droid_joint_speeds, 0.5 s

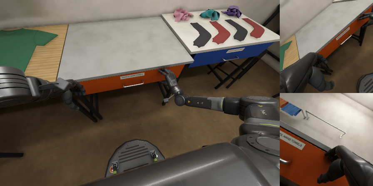R joints 43 59 -84 89 -84 -54 157, 553 -299 99, 84 22 -50, 51 1 86, 70, tips 14 1 126, 23 89 129, 4 84 128, -13 81 126, -31 89 109. L joints 119 62 -111 138 70 -64 73, 376 167 264, -17 -9 -98, -97 19 15, 61, tips 15 -9 124, 21 -85 125, 4 -85 125, -12 -85 121, -28 -87 109. Torso joints 213. Base. Head -14 52. Camera 122 -19 653, 50 -15 -85, -24 -97 3

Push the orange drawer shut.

[-0.04, 0.18, -0.07, 0.26, 0.07, -0.05, -0.09, 0.00, 0.002, -0.001, 0.000, -0.003, 0.006, -0.002, 0.002, 0.023, -0.006, 0.002, 0.025, -0.010, 0.002, 0.009, -0.005, 0.00, 0.00, 0.00, 0.00, 0.00, 0.00, 0.00, 0.37, 0.000, 0.000, 0.000, 0.000, 0.000, 0.000, 0.000, 0.000, 0.000, 0.000, 0.000, 0.000, 0.000, 0.000, 0.000, 0.001, 0.000, 0.000, 0.001, 0.00, 0.00]
